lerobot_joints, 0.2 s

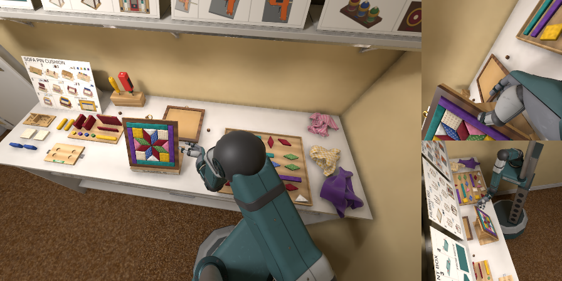R joints -77 54 120 -66 120, 173 593 142, -32 95 3, 78 28 -56, 30, tips 15 16 124, 15 78 125, 6 44 74. Torso joints 684. Base. Head 46 58. Camera -12 223 821, 37 38 -85, 72 -69 0
{"j1.pos": -77.1, "j2.pos": 53.8, "j3.pos": 119.9, "j4.pos": -65.5, "j5.pos": 119.6, "grip.pos": 31, "thumb_x.pos": 15.3, "thumb_y.pos": 15.7, "thumb_z.pos": 124.4, "index_x.pos": 15.3, "index_y.pos": 77.5, "index_z.pos": 125.4, "middle_x.pos": 6.0, "middle_y.pos": 43.9, "middle_z.pos": 74.0, "t1.pos": 683.8, "forward.pos": 0.0, "left.pos": 0.0, "turn_left.pos": 0.0, "pan.pos": 46.0, "tilt.pos": 57.9}

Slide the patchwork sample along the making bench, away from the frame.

{"j1.pos": -77.8, "j2.pos": 53.7, "j3.pos": 119.1, "j4.pos": -64.6, "j5.pos": 119.5, "grip.pos": 25, "thumb_x.pos": 15.3, "thumb_y.pos": 20.5, "thumb_z.pos": 124.4, "index_x.pos": 15.3, "index_y.pos": 74.5, "index_z.pos": 125.4, "middle_x.pos": 6.0, "middle_y.pos": 42.9, "middle_z.pos": 74.0, "t1.pos": 683.8, "forward.pos": 0.1, "left.pos": 0.0, "turn_left.pos": 0.0, "pan.pos": 46.0, "tilt.pos": 58.0}
